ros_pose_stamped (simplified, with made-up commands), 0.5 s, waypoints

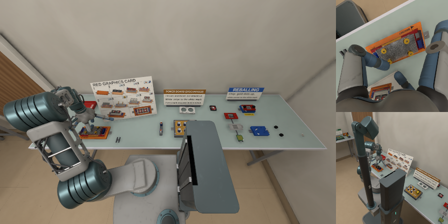R 450 -315 81, 4 4 -100, 36 -93 -2, 21, tips 0 -20 127, 124 0 139, 0 20 128, -124 0 138. Base. Head -90 52. Camera -60 87 746, 0 -62 -79, -100 0 0
pose: {position: {x: 0.4503, y: -0.3148, z: 0.0814}, orientation: {x: -0.983, y: -0.182, z: -0.023, w: 0.016}}
gripper: {position: 0.0213}
thumb: {thumb_x: 0.0000, thumb_y: -0.0199, thumb_z: 0.1273}
index: {index_x: 0.1236, index_y: 0.0000, index_z: 0.1385}
middle: {middle_x: 0.0000, middle_y: 0.0204, middle_z: 0.1278}
ring: {ring_x: -0.1239, ring_y: 0.0000, ring_z: 0.1382}
base: {forward: 0.0000, left: 0.0000, turn_left: 0.000}
head: {pan: -1.571, tilt: 0.907}

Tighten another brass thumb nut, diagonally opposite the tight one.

pose: {position: {x: 0.4402, y: -0.3194, z: 0.0376}, orientation: {x: -0.931, y: -0.364, z: -0.027, w: 0.011}}
gripper: {position: 0.0215}
thumb: {thumb_x: 0.0000, thumb_y: -0.0200, thumb_z: 0.1273}
index: {index_x: 0.1232, index_y: 0.0000, index_z: 0.1390}
middle: {middle_x: 0.0000, middle_y: 0.0196, middle_z: 0.1279}
ring: {ring_x: -0.1241, ring_y: 0.0000, ring_z: 0.1386}
base: {forward: 0.0001, left: 0.0000, turn_left: 0.000}
